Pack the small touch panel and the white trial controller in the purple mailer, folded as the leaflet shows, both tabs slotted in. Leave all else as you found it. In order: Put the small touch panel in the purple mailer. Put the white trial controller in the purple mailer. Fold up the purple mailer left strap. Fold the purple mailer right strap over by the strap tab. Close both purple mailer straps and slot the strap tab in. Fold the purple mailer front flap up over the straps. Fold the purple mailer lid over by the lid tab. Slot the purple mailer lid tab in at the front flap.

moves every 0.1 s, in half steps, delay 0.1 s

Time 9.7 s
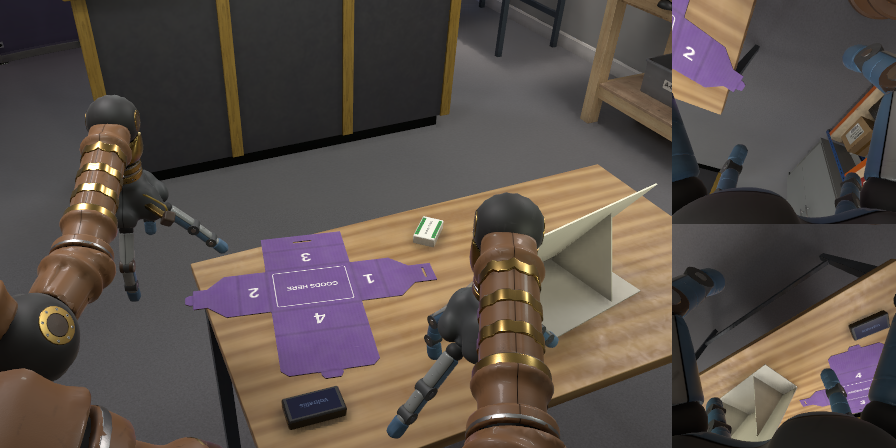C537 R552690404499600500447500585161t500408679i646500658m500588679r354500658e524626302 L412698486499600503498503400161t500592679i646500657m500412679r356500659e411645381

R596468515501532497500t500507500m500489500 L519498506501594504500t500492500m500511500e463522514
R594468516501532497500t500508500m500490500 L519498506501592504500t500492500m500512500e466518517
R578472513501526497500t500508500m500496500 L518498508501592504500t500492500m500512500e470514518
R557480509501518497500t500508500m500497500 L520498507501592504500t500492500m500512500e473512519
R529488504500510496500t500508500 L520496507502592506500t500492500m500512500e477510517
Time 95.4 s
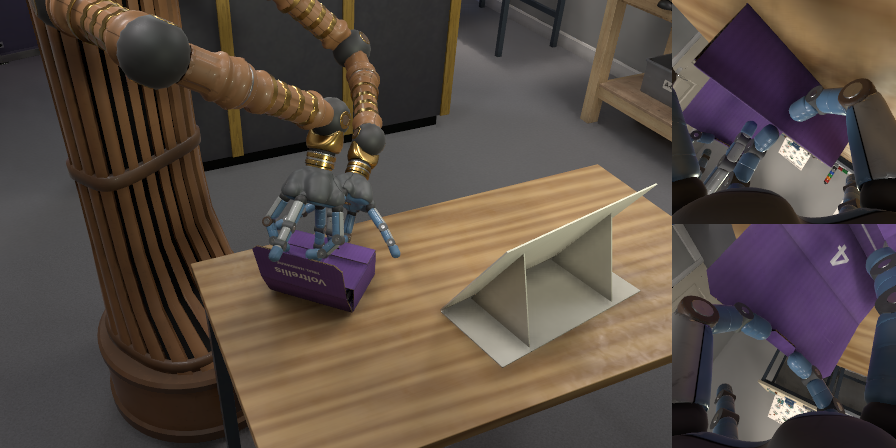C537 R481716510479582447593501463028t500471662i616500677m496518659r373500673e430601491 L497743553470555422520583551024t500521663i646500658m500478663r354500657e508686710

R508522521529500487500t500509495m502494500
R506524515533500485500t500494509i530500481m501525524r480500484e443518462
R501520508527500488500m501525523
R499510503514500492500m501523518
Ri506500495r490500491 Lt500497499
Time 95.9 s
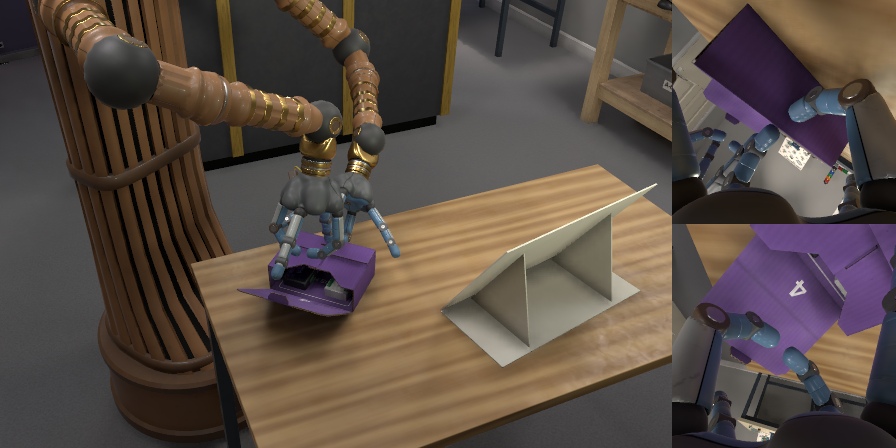C537 R483722516488594469593500463017t500479662i636500666m500516660r361500663e418606483 L497742553470555422520583551023t500521662i646500658m500479662r354500657e508685710

Ri505500495m500504502r497500497
R498498501500500500500i508499493r497500497 L498498501500500500500m499518488
Ri510499491
R497500499i506500495r497500497
Ri505500495 L497506499t500497499m499512492
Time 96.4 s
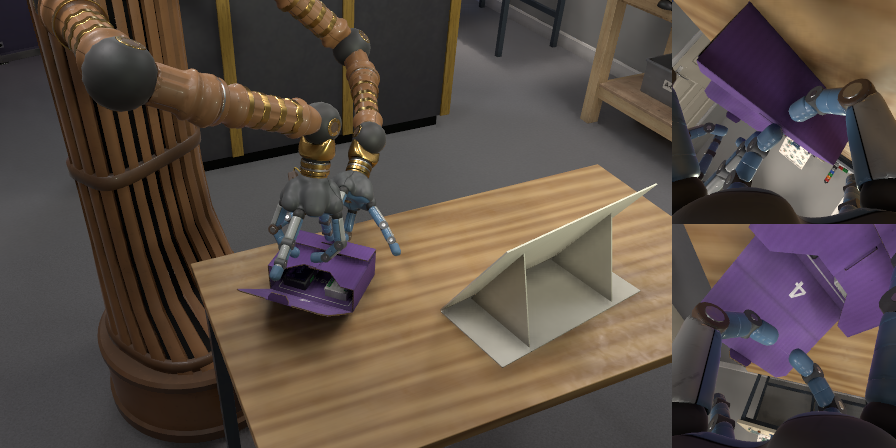C537 R483723516488594469593500463024t500478663i640500663m500522662r360500663e417607483 L497741553470555422520584551018t500522663i646500658m500484659r354500657e508685710

Ri506500495r497500497 Lm499511493
Ri505500495r497500497 Lm499509494
Lm499508495
R496494495503492501500i503500497 Lm499507496
R493486488504476505500i507500494 Lt500497498m499506497
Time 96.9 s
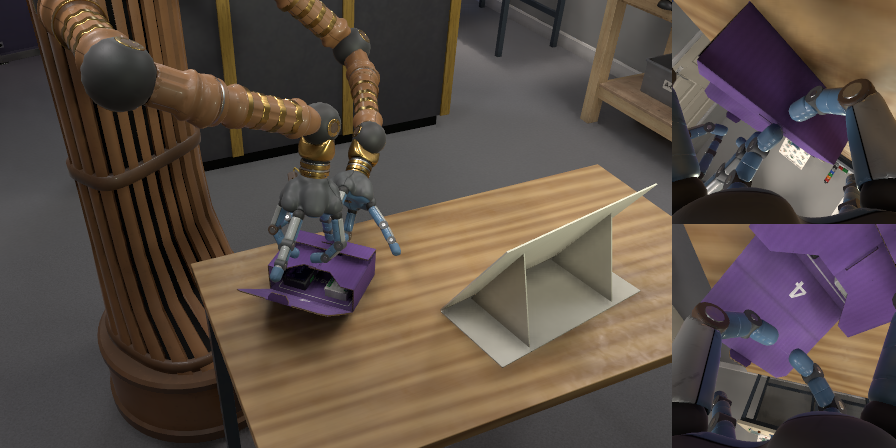C537 R483723515488594469593500464024t500478663i640500662m500522663r363500665e417607483 L497741553470555422520584551018t500522663i646500658m500484659r354500657e508685710

R488478479507458508500i506500495r494500495 Lm499505498
R485472471511444511500i504500496e466462485 Lm499504498
R483470466511438513500i501500499e462458484 Lm499503499
R482474464512436515500r495500496e463464486 Lt500499500m499502500
R482482464512436515500i499500501r495500496 L498504501t500501500m499502501
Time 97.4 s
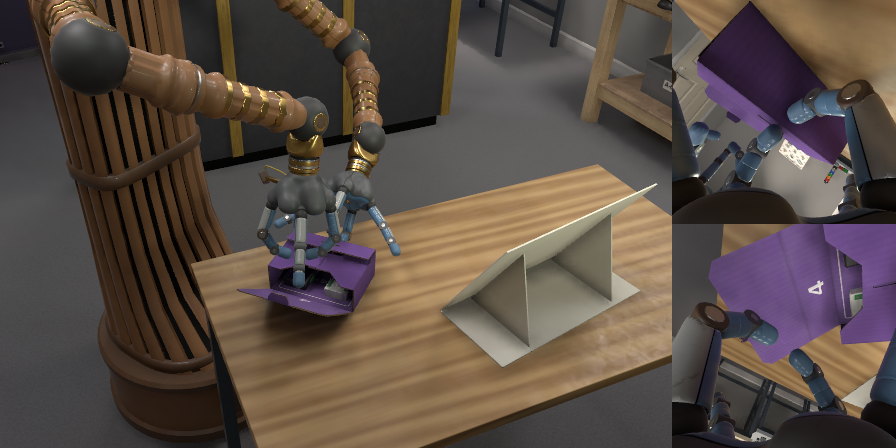C537 R480716509493596472599511510024t500478663i647500656m500522663r361500664e409598479 L497741553470555422520584551017t500519662i646500658m500483659r354500657e508685710

R481492462511436513500i499500501r495500496 L498500501t500502501m499501502
R483502460511436513500r495500496e465492487 L500496500m500500502
R483510460509436514500e473494491 L500494500t500502501m500499502
R483516460509436514500e476498492 L498496501m500498503
R482520458511436513500r498500498e473504491 L498500501m499496503
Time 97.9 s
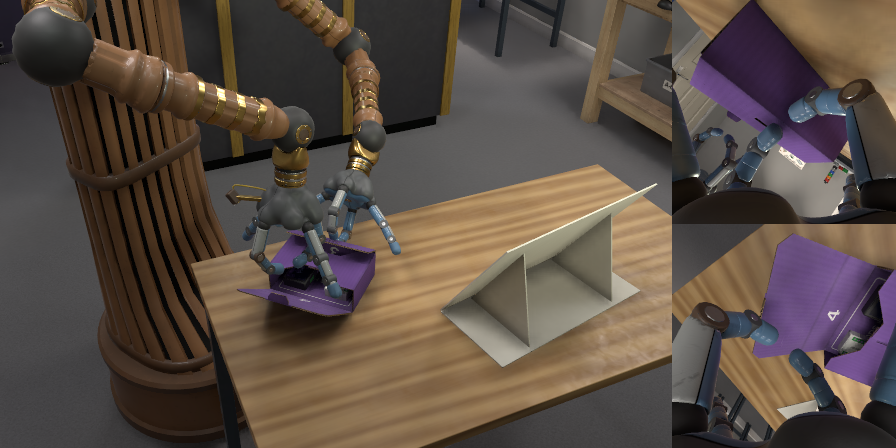C537 R475716498495598479572518567024t500478663i646500657m500522663r356500659e399593476 L497741553470555422520584551018t500521662i646500658m500484660r354500657e508684711

R483520461511444511500t500504500m500496500r498500498 L497504499m499495504
R484528468508454510500t500502499i498500502m500497499r499500499 L497508499m499495503
R489536476505470507500t500502500i500500501m500498500r498500498 L498508501m499495503
R492540484501488504500t500501499m500499499r498500498 L498508501
R495532491t500503499i497500503m500496498r500500499
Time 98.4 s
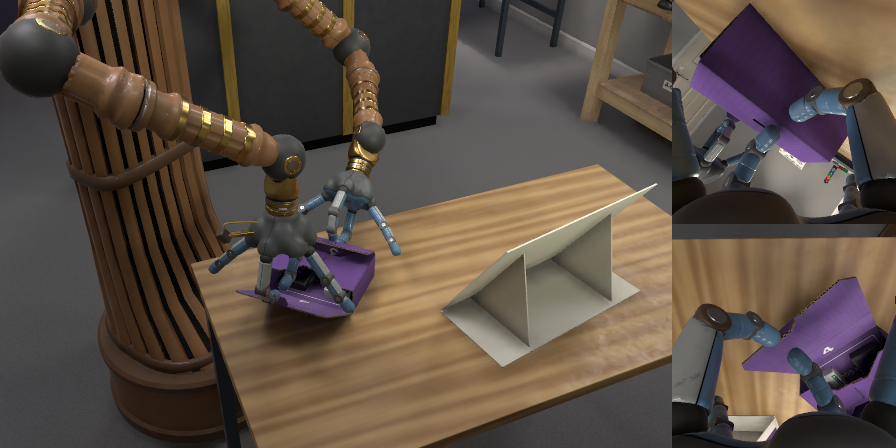C537 R472724489493599485537517592020t500480663i646500658m500520662r357500660e393596474 L497741553470555422520584551024t500522663i646500658m500478663r354500657e508685711

Rt500504500i499500500m500496500r497500497 L497506499m500498502
R498502501499500498500t500504501i501500499m500496501
R499498503t500504501m500497502
Rt500504501m500496501
Rt500505500m500495500 Lm500500502
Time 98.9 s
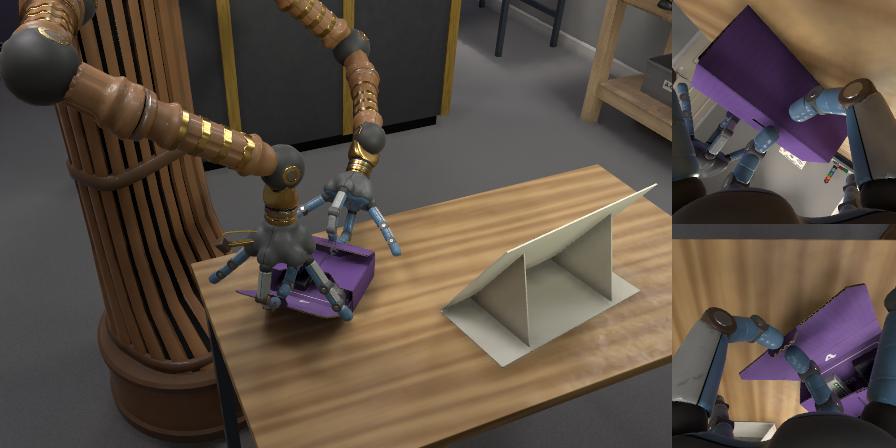C537 R471728489494599484536517592010t500486663i643500660m500515663r358500661e393600473 L497742553470555422520584551026t500522663i646500658m500477663r354500657e508685711

Rt500501500m500495500 Lm500500503
Rt500499500m500495500
Rm500495500 Lm500500503
Rt500503499m500498498r497500497 Lm500500502
Rt500506497i499500501m500496496r500500499
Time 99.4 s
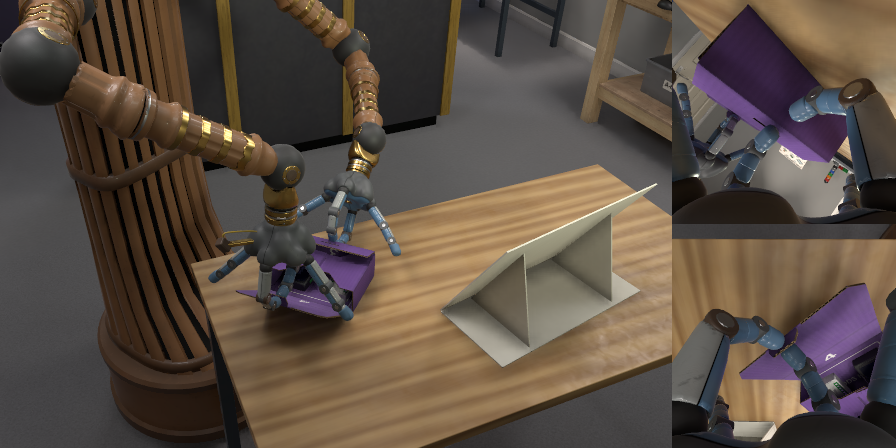C537 R471727489494599484536517592002t500487663i644500659m500508663r357500661e393599473 L498742553470555422520584551025t500522663i646500658m500477663r354500657e508685711

Rt500508496i494500505m500494494r504500503
Ri491500507r507500505 Lm500501502
Rt500505497i490500507r506500505
Ri492500506r504500503
Ri492500505r501500501
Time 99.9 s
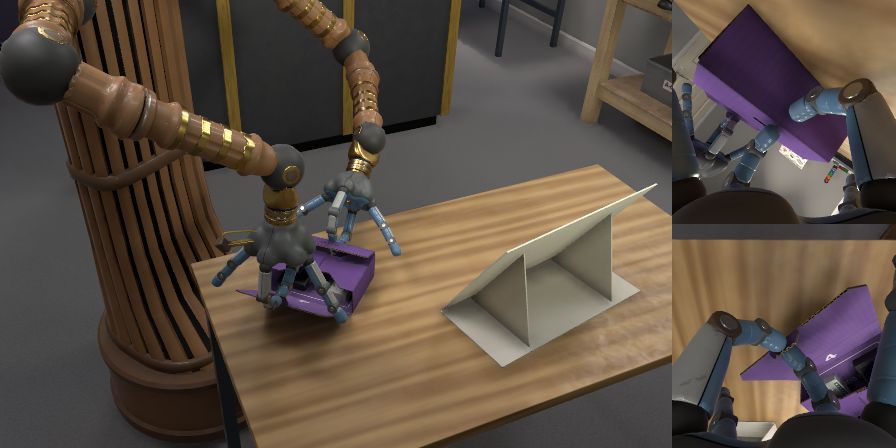C537 R471727488494599484537517592000t500490663i634500667m500508662r369500670e393599473 L497742553470554422520584551025t500522663i646500658m500478663r354500657e508685711

Ri492500505r502500501
Rt500507495m500490492r501500500 Lm501500501
Rt500512490i495500503m500483485r498500499
R500498504498500501500t500515488i495500503m500479481r496500497
R502490510493502503500i495500503m500480482r496500497e527488509
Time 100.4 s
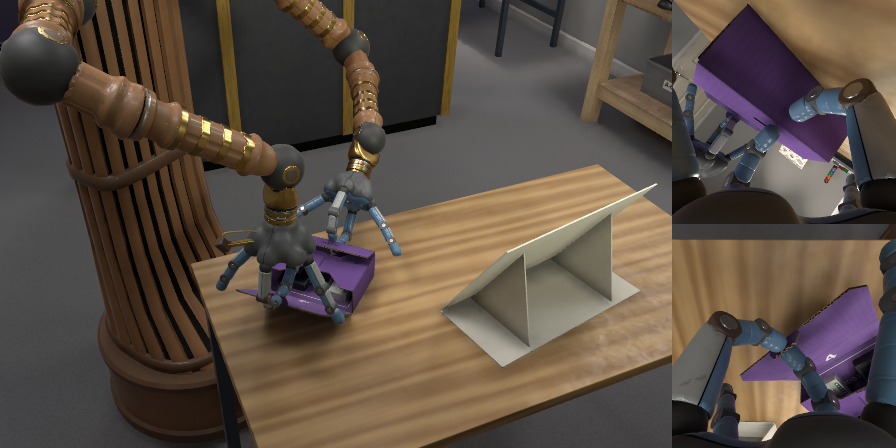C537 R471727488494599484537517591000t500490662i625500673m500507661r373500673e393599473 L498742553470555422520584551025t500522663i646500658m500478663r354500657e508685711

R504482518487502505500i496500502
R510476526483500506500i497500501r497500498
R511474530482500509500t500514488 Lm500501501
R513474534480500510500i497500501
R513476536476500509500i496500502
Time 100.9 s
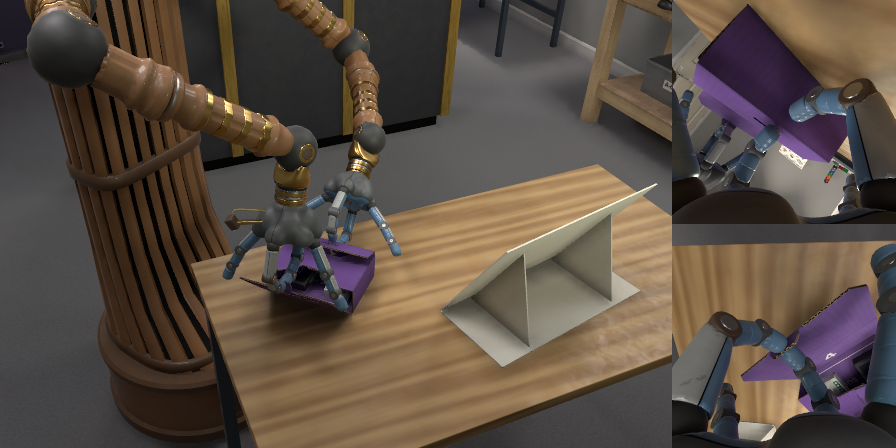C537 R473722493488595471536531588000t500491662i620500675m500507661r374500673e403595477 L498742553470555422520584551025t500522663i646500658m500478663r354500657e508685710

R512480538474500510500e582488542
R513484540474500510500e589498550
R517488545475500512500e591506555
R518494549475500512500
R519504555476500509500
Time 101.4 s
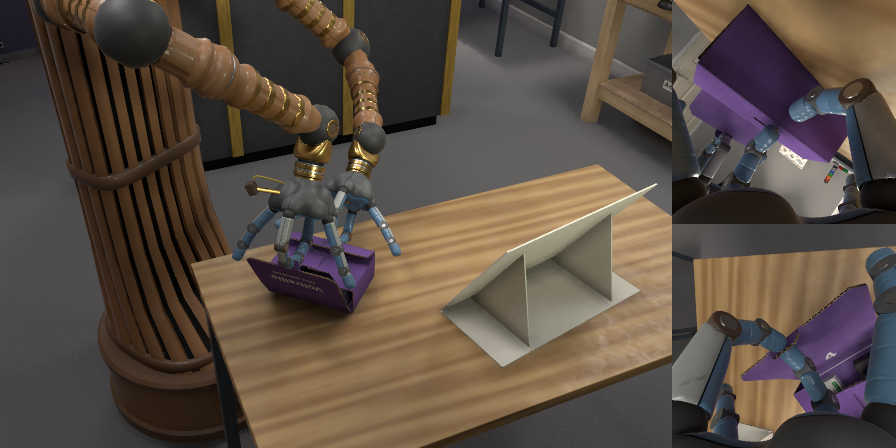C537 R477716502479584450532555577000t500490662i616500677m500506661r374500673e424591488 L497742553470555422520584551025t500522663i646500658m500478663r354500657e508685710

R519518557479500508500
R517534551486500508500
R512542538489500506500e554550546 Lm501502500
R508542527493500503500e543538541
R505538519494498502500e531536531
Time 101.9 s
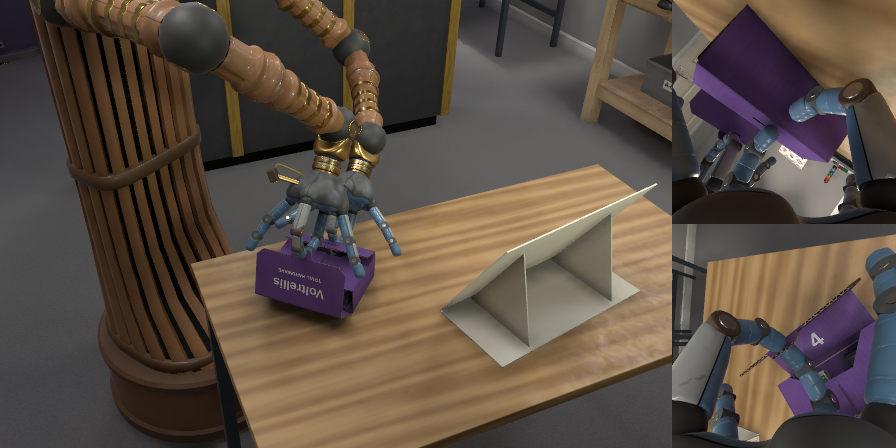C537 R482721514474573437528568568000t500489662i616500677m500506660r374500673e442600502 L498742553470554422520584551025t500522663i646500658m500477664r354500657e508685710

R503534514
R500524504
R496506495 Lm501503499
R492486486503500497500
R490474478505500496500
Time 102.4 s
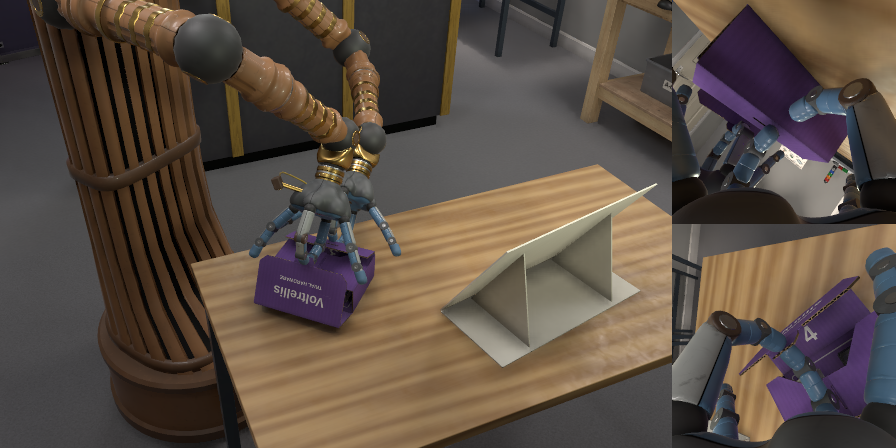C537 R483726516474572436527569567000t500490662i616500677m500506661r374500673e447606506 L498742553470554422520584551025t500522663i646500658m500477663r354500657e508685711

R488472475506500498500 Lm500504499
R488474475506500500500m500480482r498500498
R489476476506500498500
R490482480e481478484
R492486484502502499500t500510492m500486488r496500498e488484490
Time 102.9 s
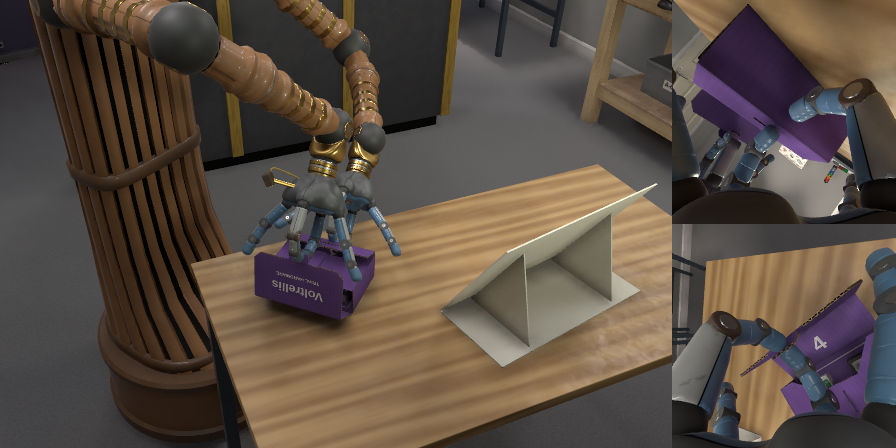C537 R480720510476576440529565570000t500490662i616500677m500506661r376500674e439599499 L497742553470554422520584551025t500522663i646500658m500478663r354500657e508685710

Rt500502498m500496497r497500498e494494496
Rt500499500m500501500
Rt500498500m500501500
Rt500498500m500502500r502500501
Rt500498499m500502499r503500502
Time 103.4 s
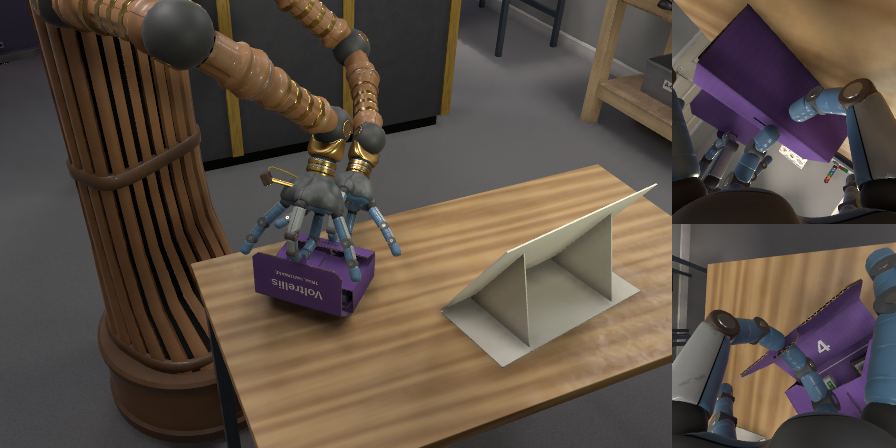C537 R480718509475576440529565571001t500488663i616500677m500508662r374500673e438597498 L497742553470554422520584551025t500522663i646500658m500478663r354500657e508685710

Rt500493500i511500494m500509500r493500496
Rt500487500i517500491m500514501r485500490
Ri520500489m500514502r488500492 Lm501504499
Ri517500488r491500493
Rt500499500i512500491r492500494
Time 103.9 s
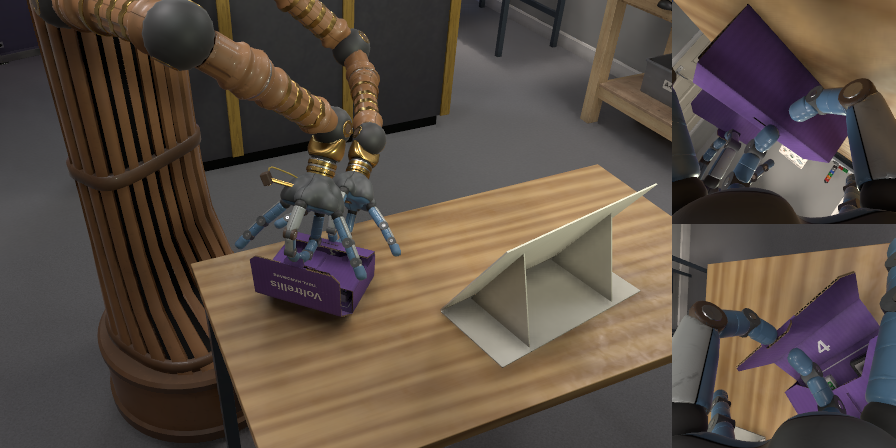C537 R480718509475576440529565570027t500475662i633500668m500522662r363500666e438597498 L497742553470554422520584551025t500522663i646500658m500478663r354500657e508685710

Ri510500492r495500496
R500494504504500499500t500497500m500505500
R506476521513500495500t500492500i503500497m500509500r495500496
R508460527524500491500r495500495e466462477
R500460504535500485500i501500499r496500496e428446452
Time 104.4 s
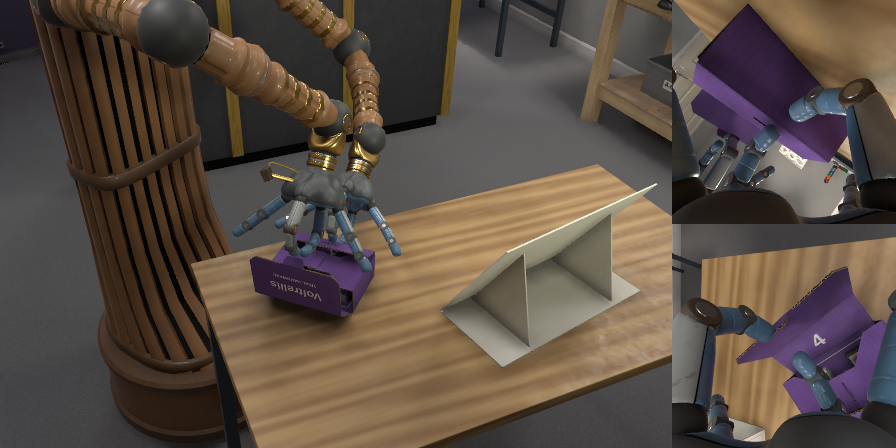C537 R481715512477581445531559575040t500470662i644500659m500529663r358500661e436595497 L498742553470554422520584551025t500522663i646500658m500478663r354500657e508685710

R490468478546500480500i504500496r496500496e387458427 Lm500504498
R481476462551500481500e362480417
R479480455551500481500i504500496e353502423
R480484452550500479500e350518433
R478492446552500478500i503500498
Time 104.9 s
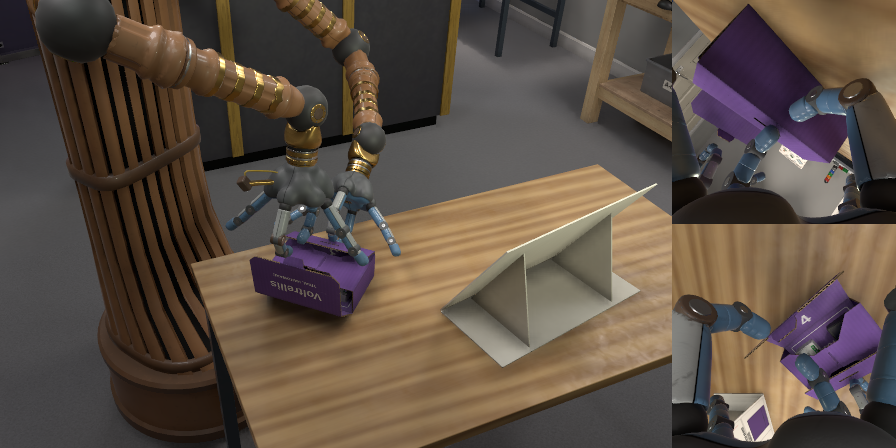C537 R478709506492598483537519591047t500467662i643500660m500533663r358500661e407586480 L497742553470554422520584551024t500522663i646500658m500478662r354500657e508685710

R476498441554500478500
R474508437555502477500i503500497
R473520435559502476500i501500499e368626479 Lm501503500
R479540450559502476500e402644494
R489566476554502478500e440652510
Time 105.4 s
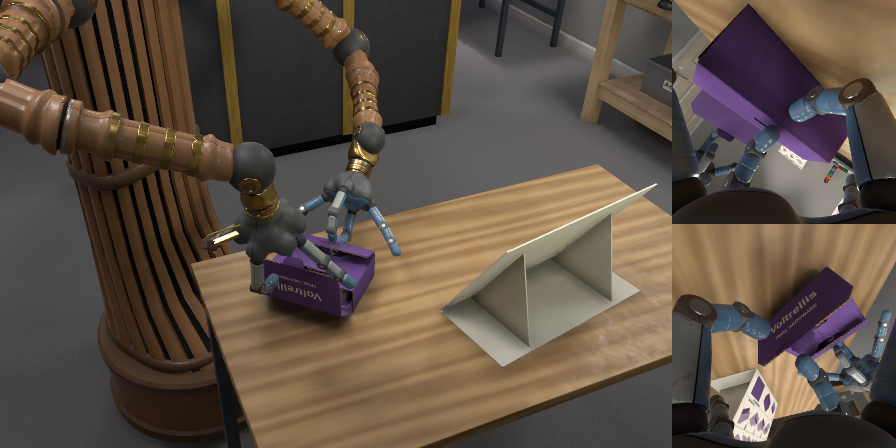C537 R473711492513593533536464586047t500467662i646500657m500533663r358500661e368606469 L497742553470555422520584551024t500522663i646500658m500478662r354500657e508685710

R500586500548500480500r495500496e474656523
R505600513544500481500e496650534
R506604521540502483500e514642542
R505590519533502485500r499500499e523618543
R504566516524500489500e527584537
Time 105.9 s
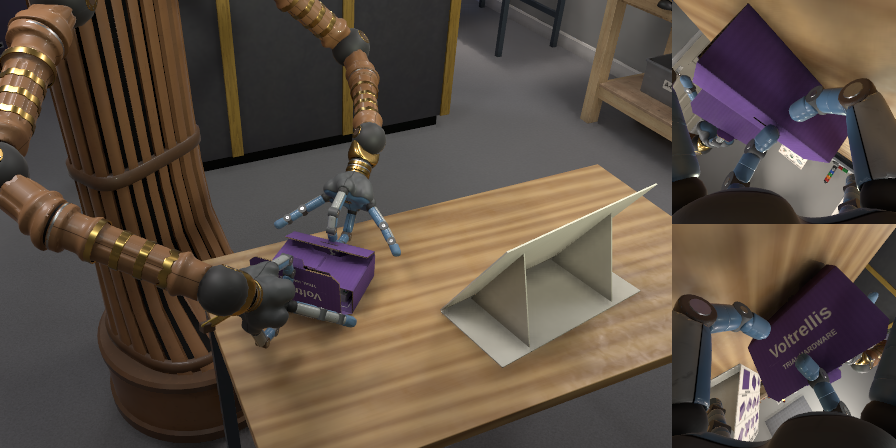C537 R474735494528567569526426562047t500467662i646500658m500533663r353500657e361646476 L497742553470555422520584551024t500522663i646500658m500478662r354500657e508685710

R502534510513500495500
Lm501503500
R499498503498502501500
hold
hold
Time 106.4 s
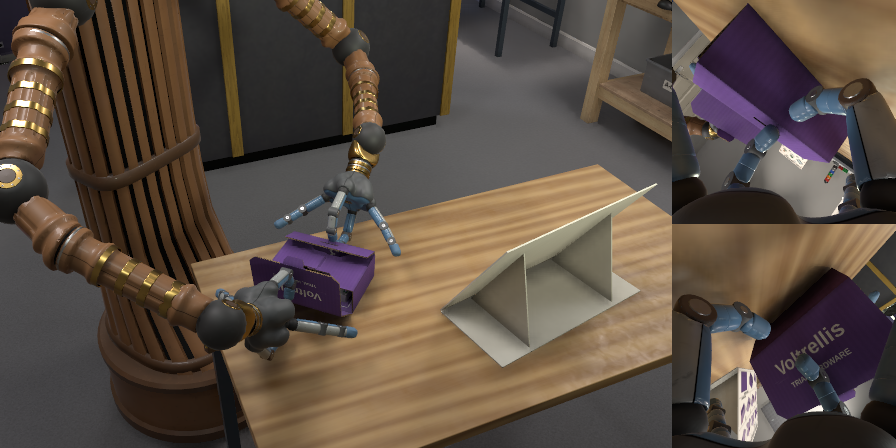C537 R474741496530560574523420555047t500467662i646500658m500533663r353500657e364657481 L497742553470555422520584551024t500522663i646500658m500478663r354500657e508685710

hold
hold
R502500510500498500500
R504502518501498497500
R508502522503498497500
R509502524 Lm500503500
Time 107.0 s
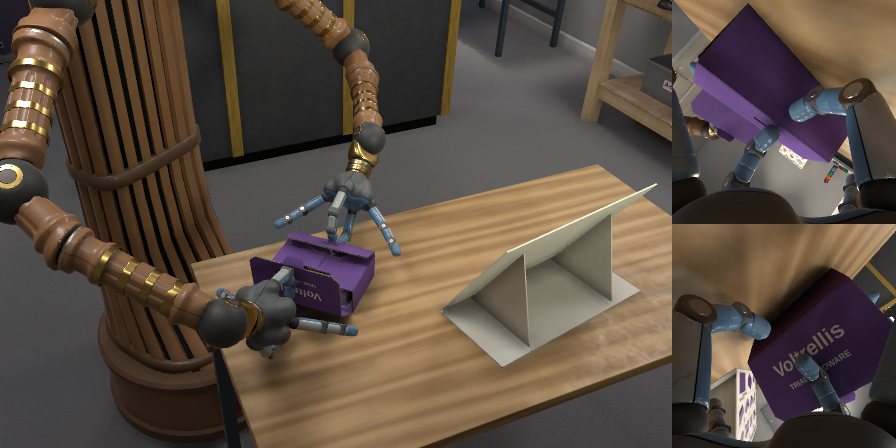C537 R475741498530560574522420555047t500467662i646500658m500533663r354500657e364658481 L497742553470555422520584551024t500522663i646500658m500478663r354500657e508685710

R511502528504500499500
R510502533e510508503
R511500534502500499500e509502501
R513500534502500499500
R513500536 L496500500
